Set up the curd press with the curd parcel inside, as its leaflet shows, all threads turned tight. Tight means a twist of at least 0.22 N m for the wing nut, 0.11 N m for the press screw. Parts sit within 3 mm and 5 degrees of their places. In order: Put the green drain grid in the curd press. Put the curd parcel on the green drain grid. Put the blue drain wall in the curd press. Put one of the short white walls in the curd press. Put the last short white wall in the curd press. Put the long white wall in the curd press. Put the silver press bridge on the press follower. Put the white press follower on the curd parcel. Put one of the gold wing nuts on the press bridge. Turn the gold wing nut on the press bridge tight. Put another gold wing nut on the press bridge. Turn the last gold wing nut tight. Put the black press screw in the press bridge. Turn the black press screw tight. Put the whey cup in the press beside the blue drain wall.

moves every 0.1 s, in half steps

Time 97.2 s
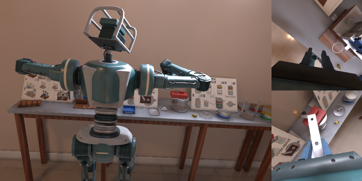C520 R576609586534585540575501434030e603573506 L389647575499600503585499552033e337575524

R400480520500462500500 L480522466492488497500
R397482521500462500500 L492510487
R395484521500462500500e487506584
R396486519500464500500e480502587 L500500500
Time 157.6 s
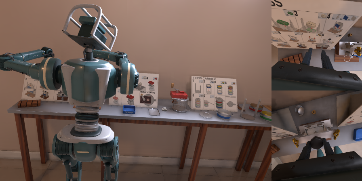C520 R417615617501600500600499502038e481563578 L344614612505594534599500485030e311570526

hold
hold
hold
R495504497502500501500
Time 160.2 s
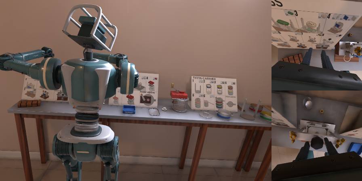C520 R416621616499600501589500546050e481566579 L344614612505594534599500485030e311570526

R497498498499418502500
R495494494498460499500
R503494485
R517498473501500498500
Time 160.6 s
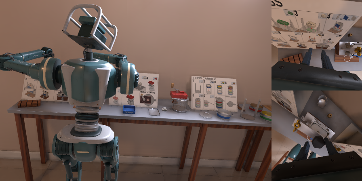C520 R416620615500600500566500576051e481566579 L344614612505594534599500485030e311570526

R516500460
R497500452
R476500454
R460500467
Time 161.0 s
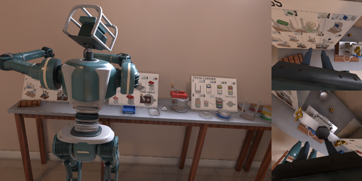C520 R416620606501600500566499575050e486565580 L345613612505594534599500485030e312570526

R455500488
R453502508
R458502529
R464502541
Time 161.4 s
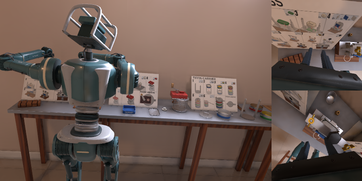C520 R407620606501600500566500575050e475566577 L344614612505594534599500485030e311570525

R480502542
R502502546
R523502543
R537502534
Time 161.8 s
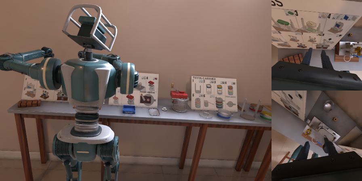C520 R405620615500600500565500576050e469567575 L344614612505594534599500485030e311570526

R546502515
R549502490
R544502470
R535500461
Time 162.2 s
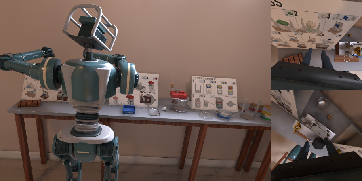C520 R415621615500600501565499576051e481567579 L344614612505594534599500485030e311570526

R520500458
R499500453
R475500455
R460500467
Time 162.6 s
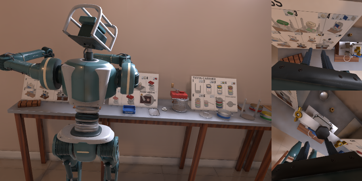C520 R416621606501600500566499575050e486566580 L344613612505594534599500485030e311570526

R455502488
R453502511
R458502529
R465502539
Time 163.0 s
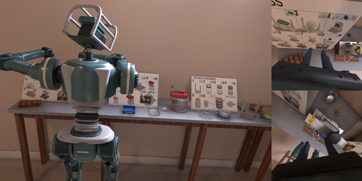C520 R407621606501600500566500575049e475567577 L344614612505594534599500485030e311570525

R479502544
R501502547
R522502545
R539502535
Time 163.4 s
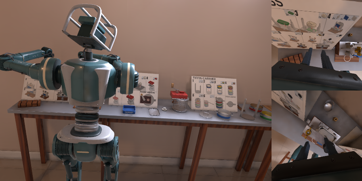C520 R405621615500600500565500576050e469568575 L344614612505594534599500485030e311570526

R546502515
R549502490
R544500470
R535500461
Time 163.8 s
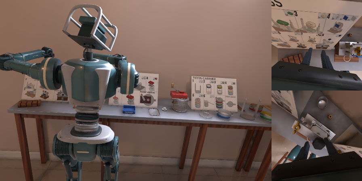C520 R415622615500600501566499576051e481567579 L344614612505594534599500485030e311570526

R520500458
R499500453
R477500457
R460500467
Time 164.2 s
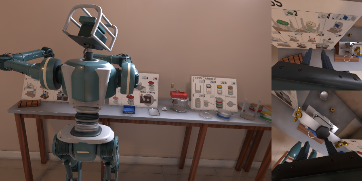C520 R416622606501600501566499575050e486566580 L344613612505594534599500485030e311570526

R455502488
R454502509
R458502529
R464502541
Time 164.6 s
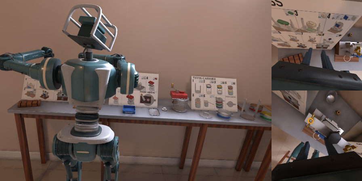C520 R407622606501600500566500575049e475567577 L344614612505594534599500485030e311570526

R480502542
R502502546
R523502543
R539502535
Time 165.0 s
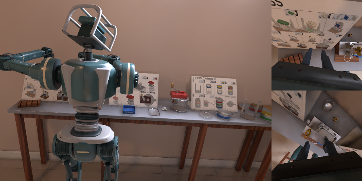C520 R405622615500600500565500576049e469568575 L344614612505594534599500485030e311570526

R546502515
R550502491
R538502480498500499481
R521504491
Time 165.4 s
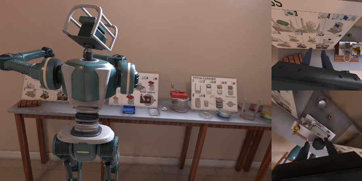C520 R415623616500600501565499576048e479568579 L344614612505594534599500485030e311570526

R509504501498526499500
R501504498498570499500
R501504498498600499500
R500504497500608500492
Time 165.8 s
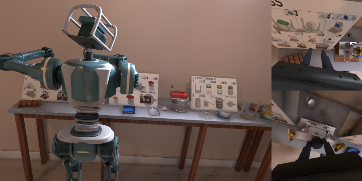C520 R416623616500600500591499541039e480567579 L344614612505594534599500485030e311570526

R498506499501612498500
R498506499500614500500
R498506499500616500500
R498504499500614497500
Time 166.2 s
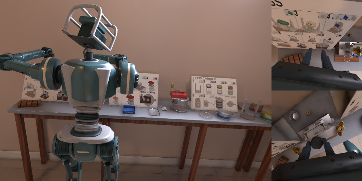C520 R416623616500600501592500461039e480566579 L344614612505594534599500485030e311570526

R500504500500590497500
R499504502500544500500
hold
hold
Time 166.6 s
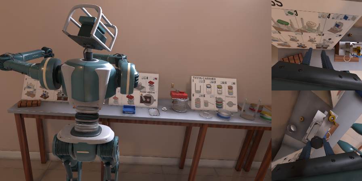C520 R416623616501600500570500429038e480566578 L344614612505594534599500485030e311570526

hold
hold
R500504500500504500512
hold
hold
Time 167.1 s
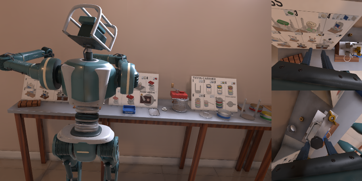C520 R416623616501600500569499428050e480566579 L344614612505594534599500485030e311570526

hold
R500490500 L507498505500496500540
R500472500 L521498512500490500540
R513458495 L538498522500482500540
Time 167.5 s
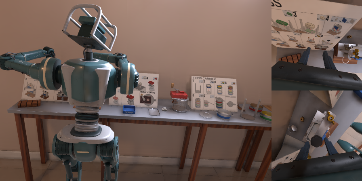C520 R416619616501600500569499427050e480565578 L347613614503594534600500490047e312570528

R535450485e545460502 L554496531500472500532
R560456474 L566494539500466500500
R579470465 L569494541500466500500
R587480461 L569494541500464500500
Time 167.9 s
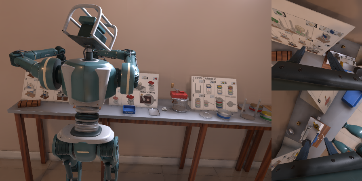C520 R430611610500600500569500427050e495557579 L361612623494594533599501516075e320567542

R590482459 L569494541503464500500
R589482460 L570494540503464500500
R587482461 L570494540500464500500e572482568
R577484464 L570494540500464500500e575480560
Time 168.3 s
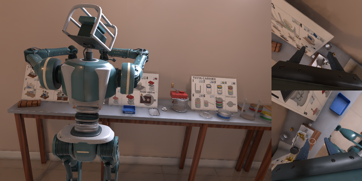C520 R449607601500600501569500427050e517554576 L377611632485594530590501543075e333564558

R561488472 L570494540503464500500
R537492482 L568506538500464500500
R516498492 L568526538500464500500
L559552534502470501500
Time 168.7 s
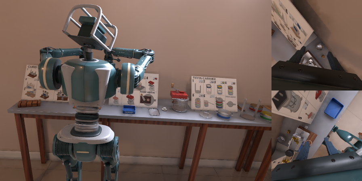C520 R456606598500600500569500427050e527553573 L392614641477594525575501566075e353563570

L543578526502478501500
L528594515501486498500
L516602509501492498500
L507602505
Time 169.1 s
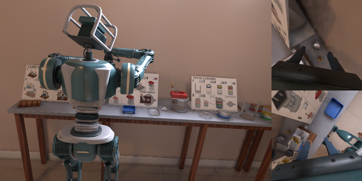C520 R456606598500600500569500427050e526553573 L397635644474594523568501574075e363573575

L502602504
L498586503
L495570504
L495542504
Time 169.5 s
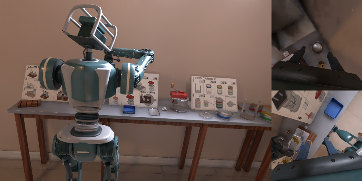C520 R456606598500600500569500427050e526553573 L397653645474594523568501574075e366583576

L497518500
L500502500
hold
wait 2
L499508504
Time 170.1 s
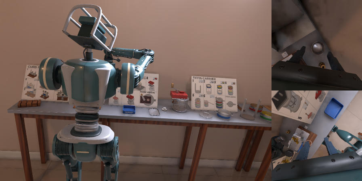C520 R456606598500600500569500427050e526553573 L397654645474594523568500574075e366584575

L499516509
L497518510
L496520509
L495528507
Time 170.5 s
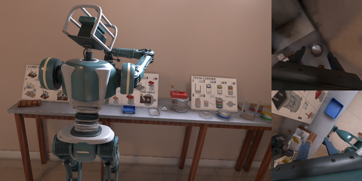C520 R456606598500600500569500427050e526553573 L396659648474594523568500574075e368587576

L497538505
L495540504
L497534505500500500500
L498520503
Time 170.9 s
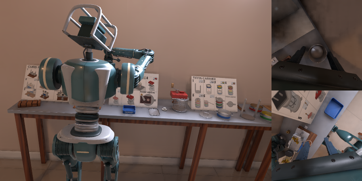C520 R456606598500600500569500427050e526553573 L395667648474594523568501574075e371591575

hold
hold
L500498500500500500469
hold
L500500500
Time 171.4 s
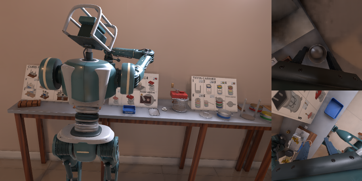C520 R456606598500600500569500427050e526553573 L395667649474594523568501574061e372592575

hold
hold
hold
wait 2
L500480500
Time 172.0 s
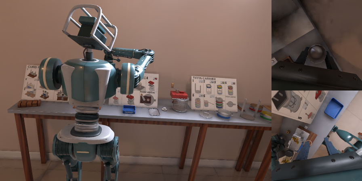C520 R456606598500600500569500427050e526553573 L395667649474594523568501574052e372592575

L500458500
L500430500500502500500
L501414498500506500500
L503402495500508500500
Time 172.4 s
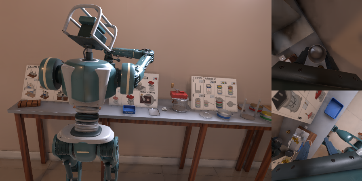C520 R456606598500600500569500427050e526553573 L395653648475594524569500572052e367584576

L507396490497508500500
L514394480497508500500
L519400469500510500500e476438493
L525408454500510500500e472442488
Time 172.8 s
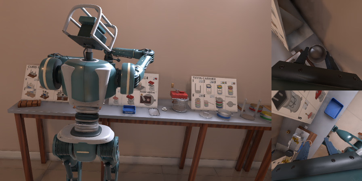C520 R456606598500600500569500427050e526553573 L398630644477594525575500567052e361572575

L528418439500508500500
L531432429498508499500
L529444420497508500500
L525454412499508502500
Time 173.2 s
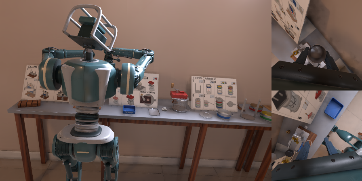C520 R456606598500600500569500427050e526553573 L405614629479594527579500561052e355563571

L522466410498508499500
L521474407498508499500
L523480406498510499500
L521496405498512499500
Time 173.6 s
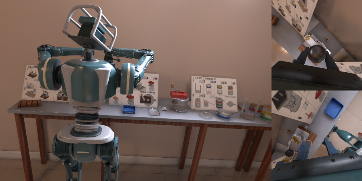C520 R456606598500600500569500427050e526553573 L410607609481594529583500555052e350559568

L520516406497512500500
L517548424497512500500
L514576442498512499500
L508594464498512499500e500540507
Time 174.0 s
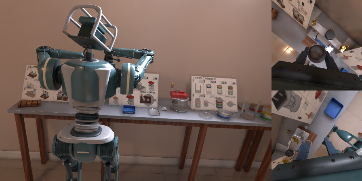C520 R456606598500600500569500427050e526553573 L414616591483594530588501547052e348562568

L505600482500512500500e500542507
L503602492500510500500
L502600497500510500500
L503598500501508498500
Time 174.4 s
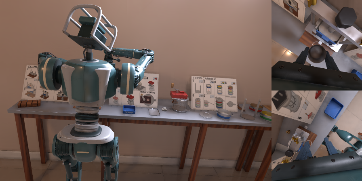C520 R456606598500600500569500427050e526553573 L414639589485594531592501540052e349573570

L500594500501506498500
L500574500500504500500
L501556498
L500528500
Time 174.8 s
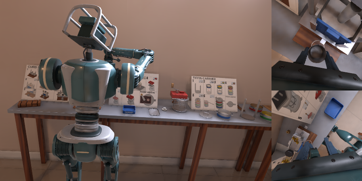C520 R456606598500600500569500427050e526553573 L414656589486594532593501537052e350583570

hold
hold
hold
hold
hold
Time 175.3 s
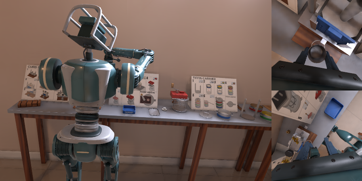C520 R456606598500600500569500427050e526553573 L414657589486594532593501537052e350584570

L500514500498500499500e502498501
L500528503e504508501
L501528513
L499524522
